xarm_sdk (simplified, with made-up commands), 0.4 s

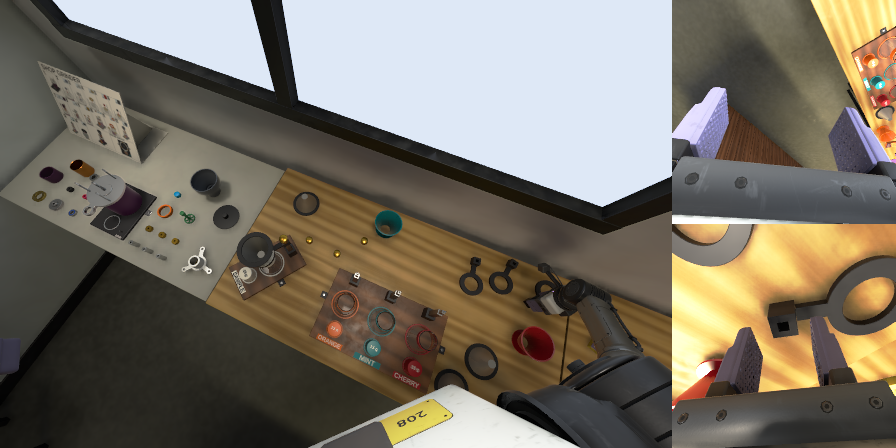R 47 -686 55, 0 1 -100, 12 -99 -1, 46. L 313 410 622, 0 0 -100, 0 -100 0, 94. Base. Head -20 69. Camera 212 -19 962, 34 -12 -93, -34 -94 0
right.set_servo_cartesian([47.2, -685.9, 55.2, -179.7, 0.1, 6.8])
right.set_gripper_position(420)
left.set_servo_cartesian([313.3, 410.2, 622.0, 180.0, 0.0, 0.0])
left.set_gripper_position(850)
base.move(0.0, 0.0, 0.0)
head.move(-20.0, 68.8)

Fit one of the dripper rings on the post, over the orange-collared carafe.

right.set_servo_cartesian([47.2, -685.1, 26.6, -179.7, 0.2, 6.5])
right.set_gripper_position(358)
left.set_servo_cartesian([313.4, 410.2, 622.1, 180.0, 0.0, 0.0])
head.move(-19.9, 68.8)
